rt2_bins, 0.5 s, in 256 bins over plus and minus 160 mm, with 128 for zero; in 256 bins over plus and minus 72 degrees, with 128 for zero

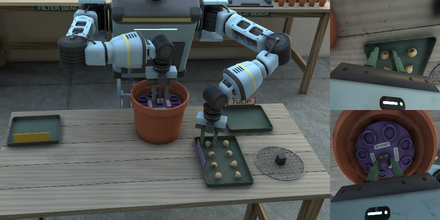R 361 2 930, 0 0 -100, -2 100 0, 33. L 463 187 779, 0 -1 -100, 34 94 -1, 35. Base. Camera 1642 -188 1780, -81 13 -58, 13 99 5

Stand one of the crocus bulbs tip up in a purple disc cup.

0 160 150 183 158 128 127 179 128 128 128 128 128 128 208 128 128 128
